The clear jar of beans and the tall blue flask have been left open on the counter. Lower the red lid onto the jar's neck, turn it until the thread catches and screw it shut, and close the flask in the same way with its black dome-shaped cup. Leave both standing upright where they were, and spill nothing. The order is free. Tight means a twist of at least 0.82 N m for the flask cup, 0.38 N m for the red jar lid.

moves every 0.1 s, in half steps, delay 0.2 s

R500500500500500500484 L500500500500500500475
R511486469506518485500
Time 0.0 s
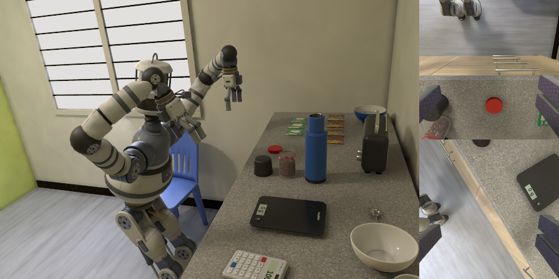C522 R473604503537593507560482422120e398587478 L514611607500600500534500594120e487587659

R529464418514546462500e474538469
R539448383522566447500e465552460
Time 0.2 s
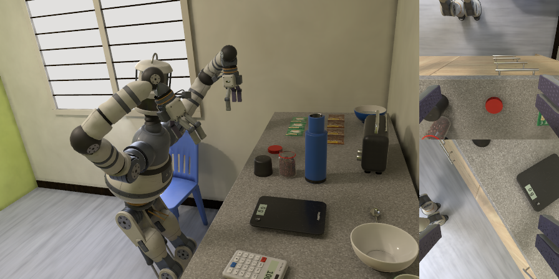C522 R474603500540591506556481419119e397588477 L514611607500600500534500594118e487587659

R542442372525574439500e465556462
R538440377527572437500e472558465
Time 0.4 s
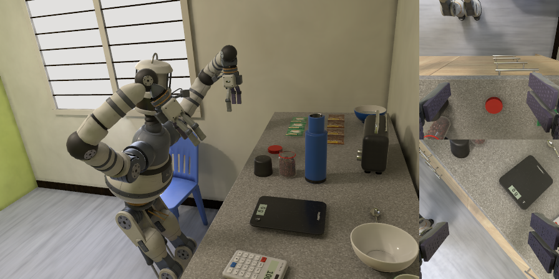C522 R478598489557582502532480408104e394593473 L514611607500600500534500594095e487587659

R537440379531570436500e478556468
R532438378535568434500
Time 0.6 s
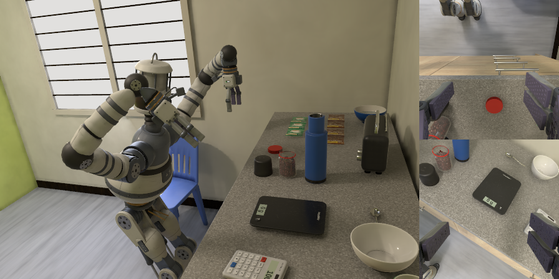C522 R481592476572569493504485401104e391598470 L514611607500600500534500594095e487587659

R528438378539564431500
R524438378544560427500e497552474
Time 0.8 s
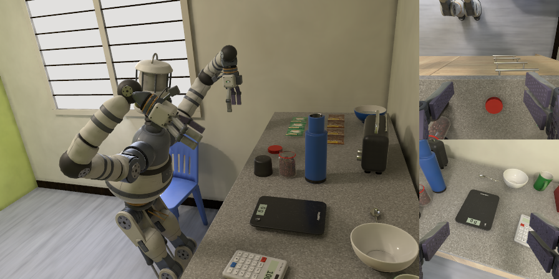C522 R485586464583553482479499402104e390603467 L514611607500600500534500594095e487587659

R520438377548554424500
R514436376551548420500
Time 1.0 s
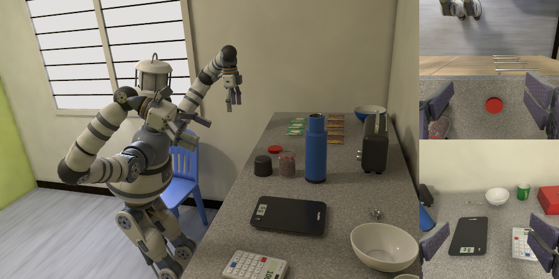C522 R487580451589535470461521410104e389608465 L514611607500600500534500594095e487587659

R507436380553542418500
R499438381555534415500
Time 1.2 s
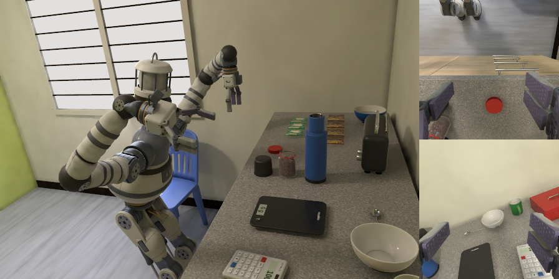C522 R489573439590517460456548424104e390611463 L514611607500600500534500594095e487587659

R491440382557528413500
R482442379558522409500
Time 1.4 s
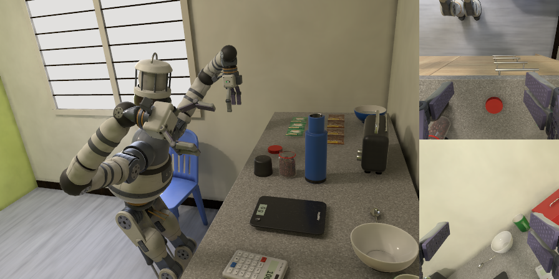C522 R489567427587501450465573441104e391613462 L514611607500600500534500594095e487587659

R475446382558516407500
R463450383558508405500
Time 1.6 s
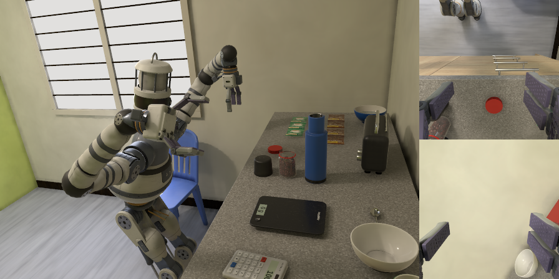C522 R487561414580486442488591460104e393614462 L514611607500600500534500594095e487587659

R455454384557504403500
R453468401551500416500
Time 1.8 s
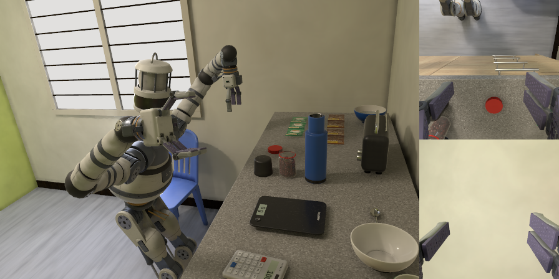C522 R484555402571473435519596480104e396614461 L514611607500600500534500594095e487587659

R459480426539496433500
R461486444530494444500e524512495
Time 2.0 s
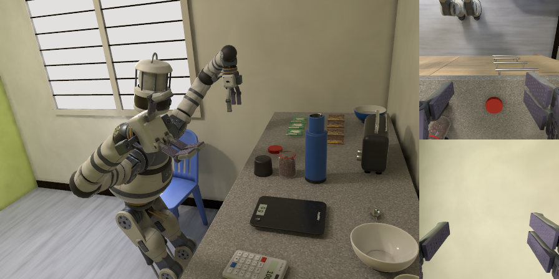C522 R479552391562465430547588498104e399614461 L514611607500600500534500594095e487587659

R464486450527494451500e534518494
R464490450529492450500e545528493
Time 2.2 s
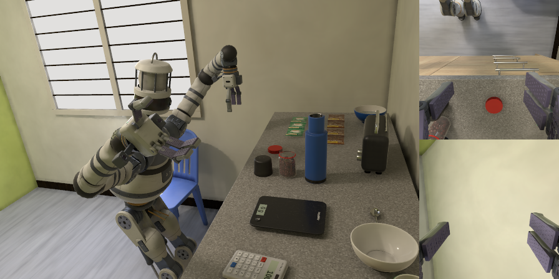C522 R475550385556461427564577508104e402615460 L514611607500600500534500594095e487587659

R463494454528490448500e547530493
R458502452528488446500e548532495
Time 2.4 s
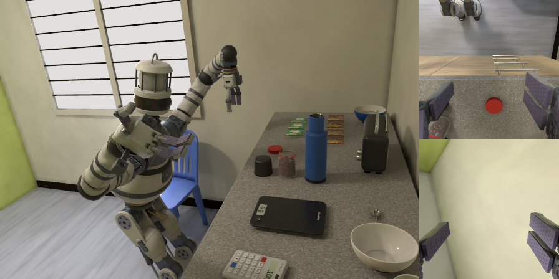C522 R472549381552459425576563518104e406617460 L514611607500600500534500594095e487587659

R456502453528486445500e548524499
R452504453531482438500e546514501
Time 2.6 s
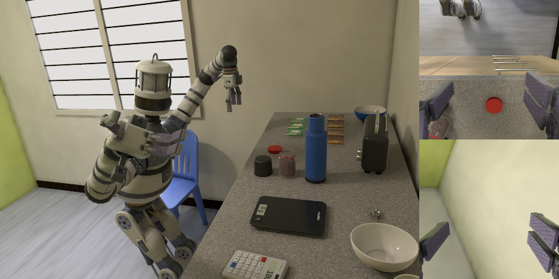C522 R467549376548457423585546527104e411620459 L514611607500600500534500594095e487587659

R448508452536476427500e551512506
R444512452539470417500e553504508
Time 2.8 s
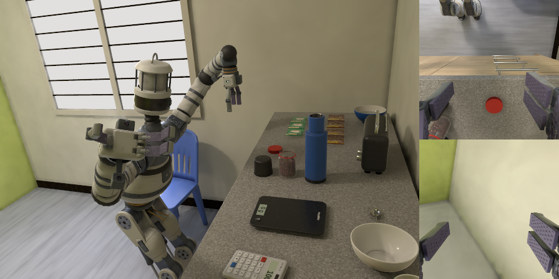C522 R462549371543456421590524537104e415622459 L514611607500600500534500594095e487587659

R442516454542464407500e552494514 Le500498500
R447522458543458401500e548488515
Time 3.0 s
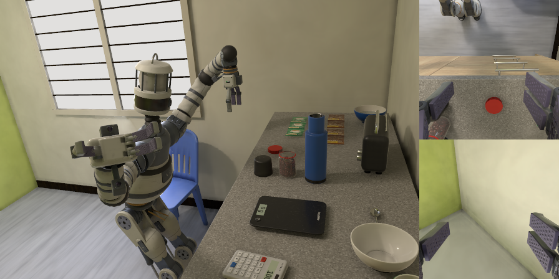C522 R456549367539454420588492547104e420622460 L514611607500600500534500594095e487587659

R452524463543454399500e540478518
R456524471540452395500e541472522
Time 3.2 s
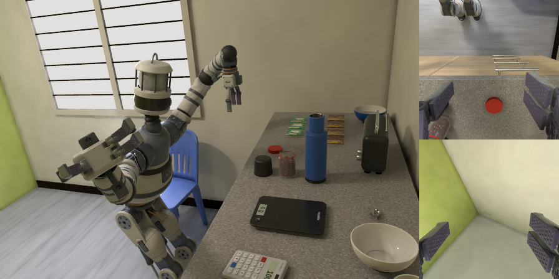C522 R450551363535453419571457556104e424621461 L514611607500600500534500594095e487587659

R459524476538450395500e533462522
R466526482536448395500e527450529
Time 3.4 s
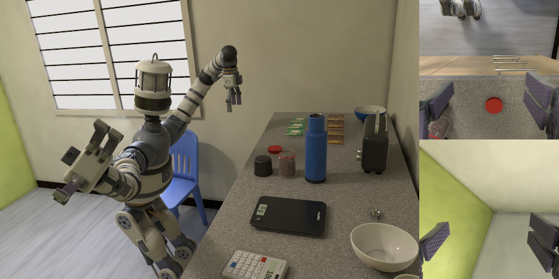C522 R445554360532451419539428558104e428619463 L514611607500600500534500594095e487587659

R468526485534448395500e516442530
R475528491533450398500e506434532
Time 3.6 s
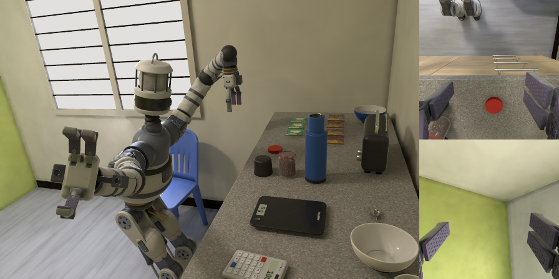C522 R441556358529450419499415552104e430615465 L514611607500600500534500594095e487587659

R479526496528456408500e493434531
R482524500525460417500e479436529
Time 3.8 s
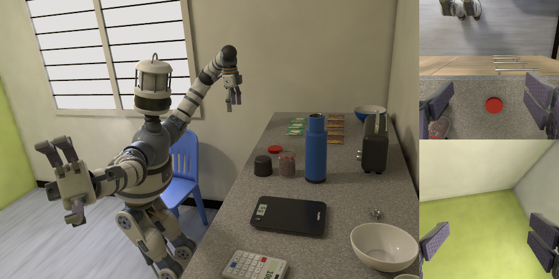C522 R438559357525448418458418539104e431609468 L514611607500600500534500594095e487587659

R478530502525464417500e457430529
R475536507526466412500e435428528
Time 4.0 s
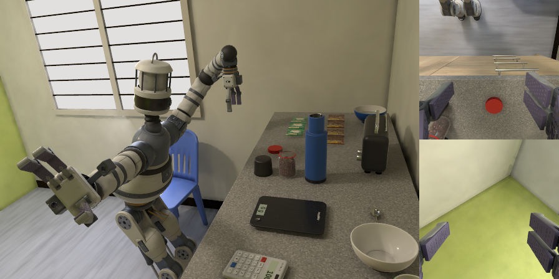C522 R436562357520447418430434525104e429602471 L514611607500600500534500594095e487587659

R475540511528468406500e412434524
R471548513529470402500e393454514
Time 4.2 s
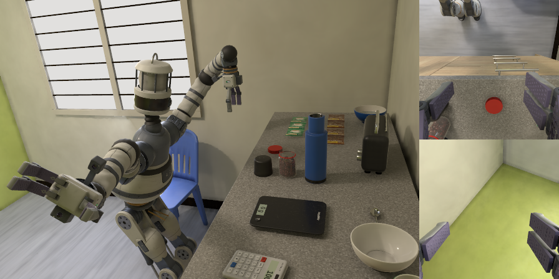C522 R433566358513448415410458511104e423595474 L514611607500600500534500594095e487587659

R467556514533472398500e376474506
R468562516537472397500e384492503
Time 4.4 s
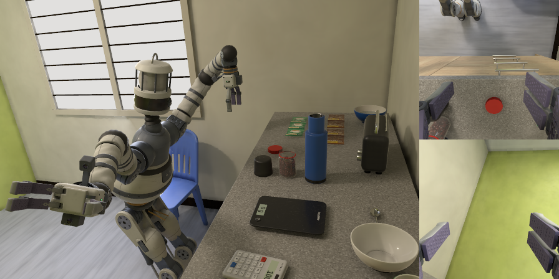C522 R430570359505453412400491499104e413589476 L514611607500600500534500594095e487587659

R468562518539476397500e400502505
R470570519541478401500e417504509
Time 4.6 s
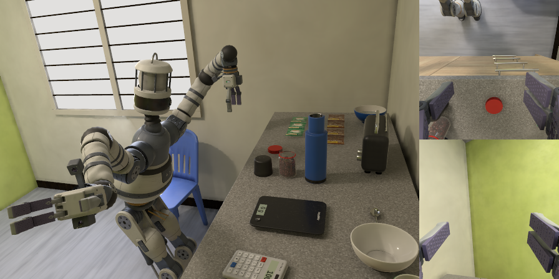C522 R427576361498463407405530491104e401588476 L514611607500600500534500594095e487587659

R472574523543480403500e421504515
R477578527548478404500
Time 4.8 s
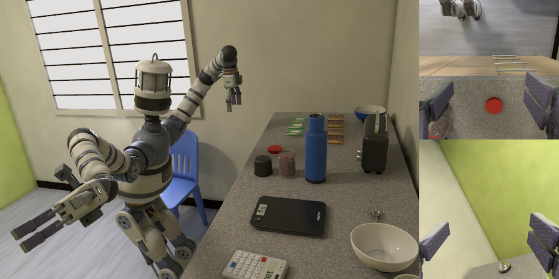C522 R424582364495477403422562490104e392589477 L514611607500600500534500594095e487587659

R483582530550476408500e406534509
R494588537550474412500e404548507
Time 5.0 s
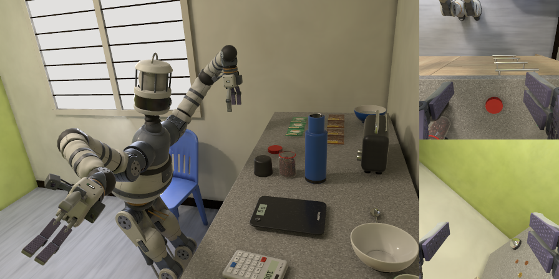C522 R422589367498494400449586496104e384590479 L514611607500600500534500594095e487587659

R509590545551468418500e406564505
R529592559550460424500e413568510
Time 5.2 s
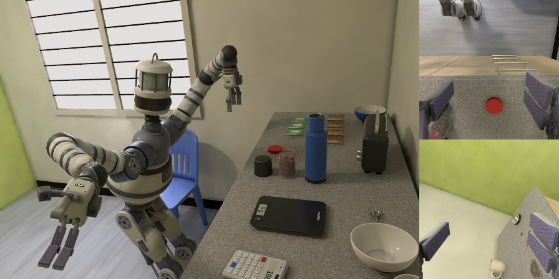C522 R421597371508509401479597507104e373594480 L514611607500600500534500594095e487587659

R546590571545454435500e421578509
R568586583537448450500
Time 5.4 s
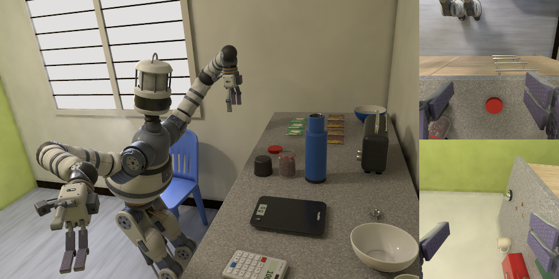C522 R424606377526520406505597522104e364602481 L514611607500600500534500594095e487587659

R589576595526440461500
R602566601513438474500
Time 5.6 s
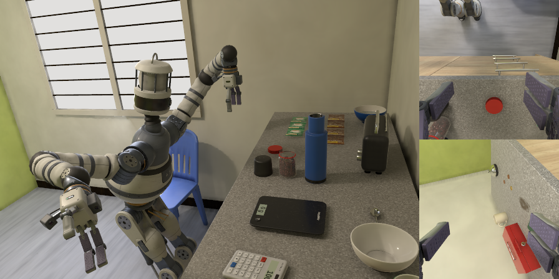C522 R430613385546524415518592535104e357609482 L514611607500600500534500594095e487587659

R606554605502438486500
R609546606493440495500
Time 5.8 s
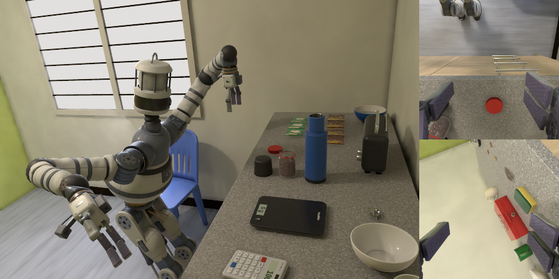C522 R440619395566521428519588543104e353614483 L514611607500600500534500594095e487587659

R613538610486440500500
R614528614480440502500
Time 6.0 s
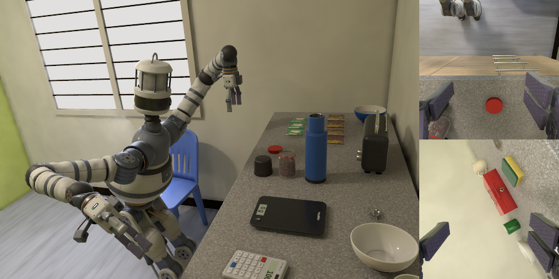C522 R450623406579517442513589544104e352620482 L514611607500600500534500594095e487587659

R612520618474440503500
R606516619470444505500
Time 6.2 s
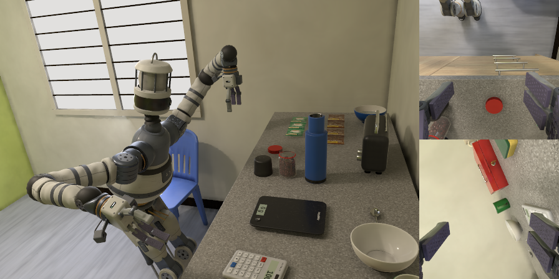C522 R462626417590514458504592539104e354629477 L514611607500600500534500594095e487587659

R605514623468444506500
R600510621469444508500
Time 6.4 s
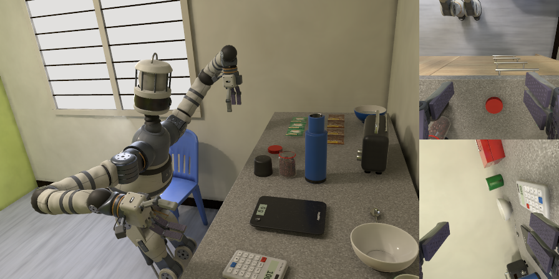C522 R472627429596512475496596528104e358636473 L514611607500600500534500594095e487587659

R599508624467444508500
R597506626464444506500
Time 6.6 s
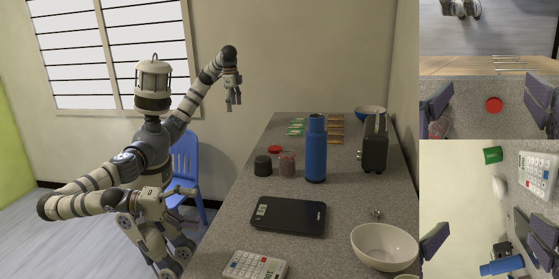C522 R483627441599512492489598515104e365639468 L514611607500600500534500594095e487587659

R593506630462444506500
R589504629464446506500
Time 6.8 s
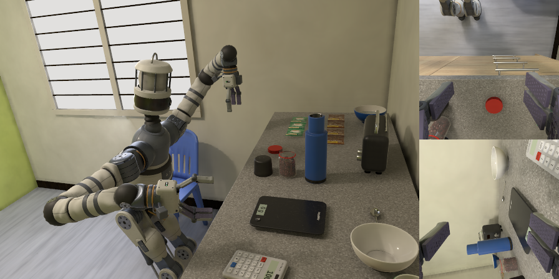C522 R493627453599514509486599500104e373639464 L514611607500600500534500594095e487587659

R587504629464448506500
R587504631464450506500e625474480
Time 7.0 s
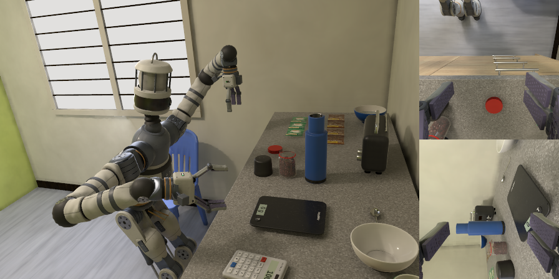C522 R502627466595518525485598484104e383637460 L514611607500600500534500594095e487587659

R585502631464452506500e636476491
R583504629466454506500
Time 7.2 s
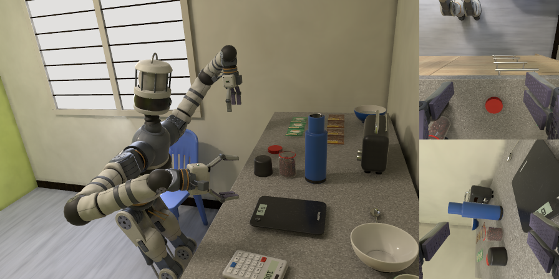C522 R511626479589524539488594469104e395634457 L514611607500600500534500594095e487587659

R580502616466462502500 L503504490
R573512580463478490500 L514520464500500498500
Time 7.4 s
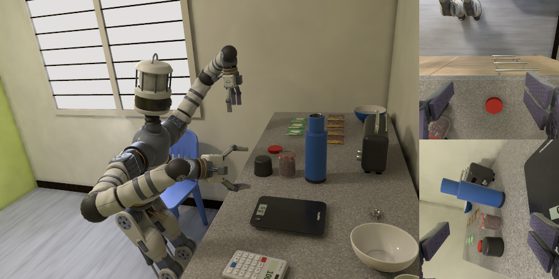C522 R519626492581531549493589455104e409631457 L514611607500600500534500594095e487587659

R572518550459492478500 L525534437497502494500
R581524539454500471500 L534544414497502490500
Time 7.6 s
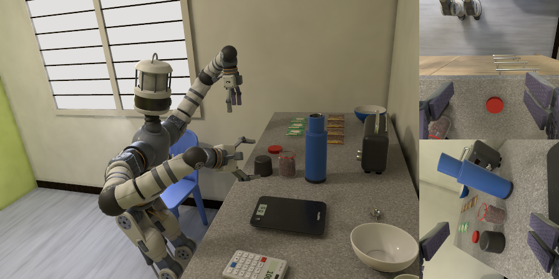C522 R527626502577537552500582443104e420628459 L515613604501600500534500594095e488587657

R594526546446502466500 L541552399495502489500
R602526551438502465500 L544556390495502489500
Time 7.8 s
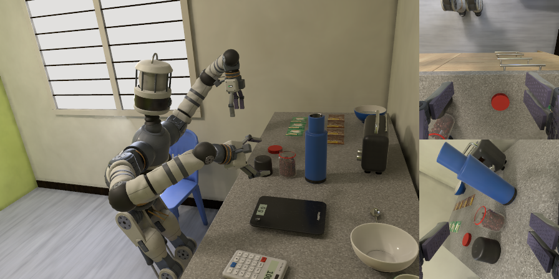C522 R535627505580537547508572431104e427627461 L518617595503600499535500594095e490586652

R602526551434502465500 L545558386493502489500e529512420
R598524549436504467500 L545558386492502487500e529518416
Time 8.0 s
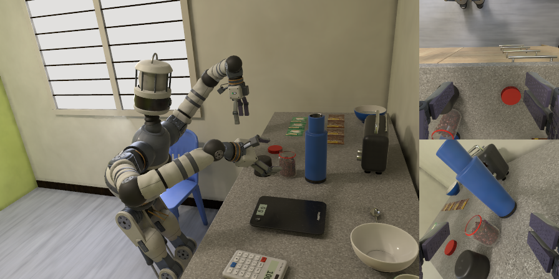C522 R545629511585536539516553417104e435624465 L523623584507600498536499593095e493587644

R592524548439504473500 L545560386492502487500e524522413
R579520539447504478500 L544556390494502487500e518526411
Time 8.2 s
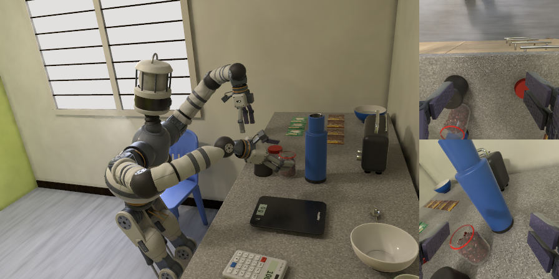C522 R556631516589534531520531407104e444621470 L527629572510599496536500593095e496588635

R557518528460504484500 L539550401495502489500
R530516513479502492500 L533544414495502489500
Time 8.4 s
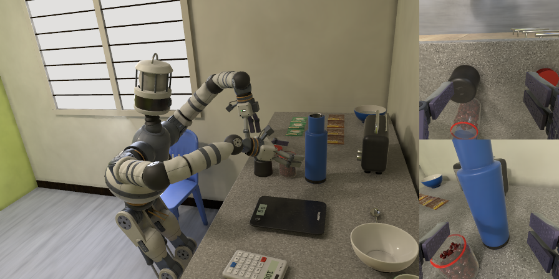C522 R564632520592532524522510403104e451620476 L532635561514599495537499593095e498591625

R510512503 L527534435495500491500
L514518464495500494500
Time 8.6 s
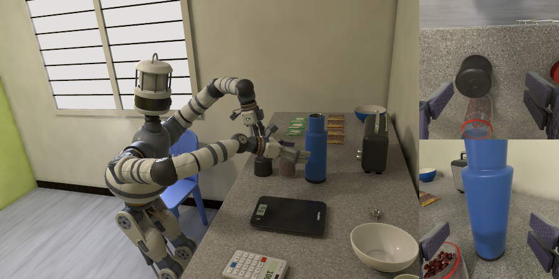C522 R568633522593531520521500402104e454620479 L535639552517598494538499593095e498594616

L505504487
hold
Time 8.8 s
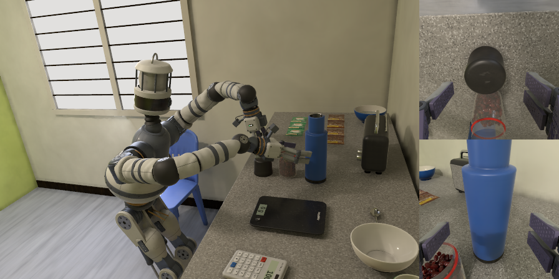C522 R568634522593531520521500402104e454620479 L537642548518598493537499593095e498596613

hold
hold
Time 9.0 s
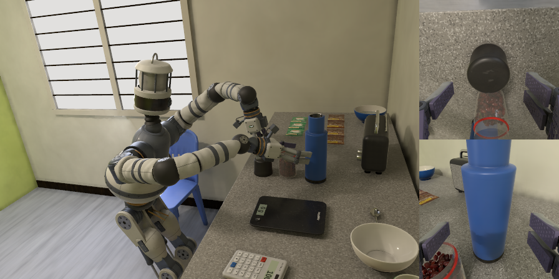C522 R568634522593531520521500402104e454620479 L537642548519598492538500593095e498596613

hold
hold
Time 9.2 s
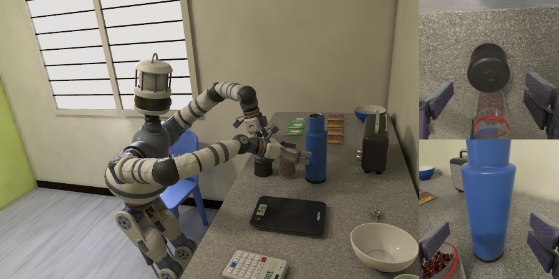C522 R568634522593531520521500402104e454620479 L537642547519598492538500593095e498596613

R500502500
hold
hold
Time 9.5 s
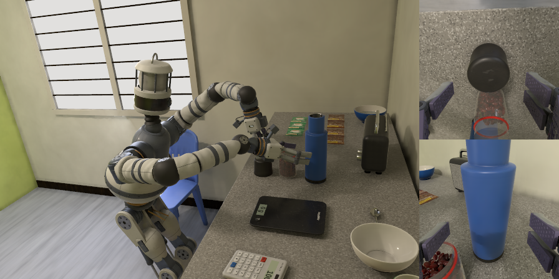C522 R568634522593531520521500402104e454621479 L537642548519598492538500593095e498596613

hold
R525508505 L500522500503500508500
R549516510 L502544500506500513500
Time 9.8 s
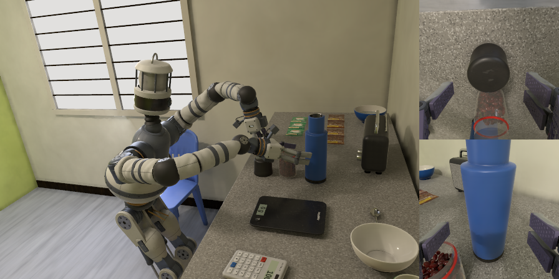C522 R568635522593531520521500402104e454621479 L537642548519598492538500593095e498596613

R560522513 L504554500506500515500
R556518512 L502546500506500513500
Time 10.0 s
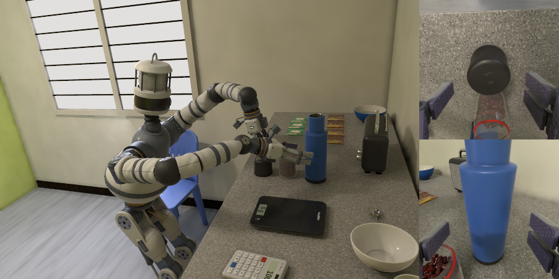C522 R573636523593531520521500402104e458621483 L537646547515599494537500593095e499598611

R548514511 L498538498505500511500
R541512509 L500534498505500509500
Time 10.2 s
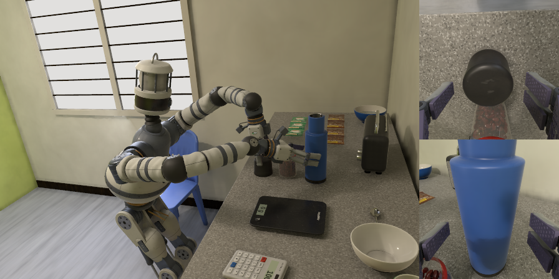C522 R578638524593531520521500402104e462622487 L537651548510599496537500593095e501601610

R527508505 L502522500503500506500
R510502503
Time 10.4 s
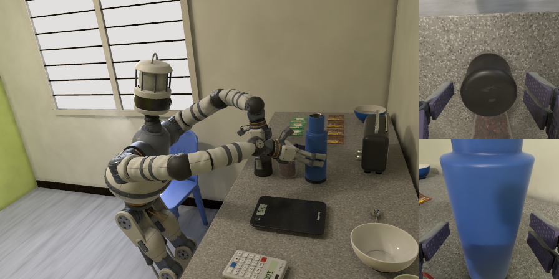C522 R583640525593531520521500402104e465623492 L537654547506600498538500593095e501603608

hold
hold
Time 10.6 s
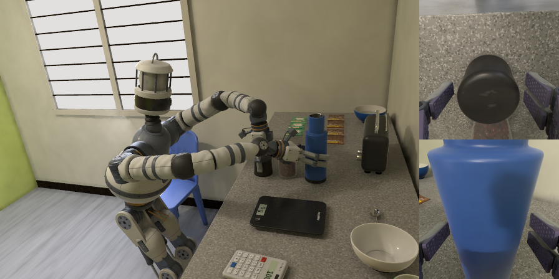C522 R584640525593531520521500402104e466624493 L537656547505600498538500593095e502604607

hold
R500500500500502500460 L500500500500500500460
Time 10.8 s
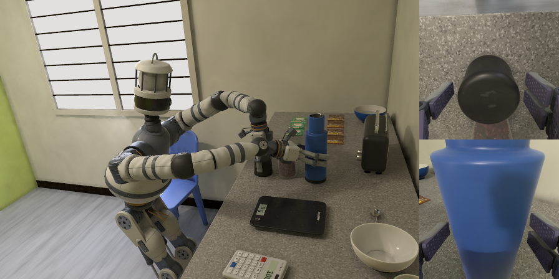C522 R584640525593531520521500402104e466624493 L537655547505600498538500593095e502604607

R500500500500502500460 L500500500500500500460
R500500500500500500460 L500500500500500500460
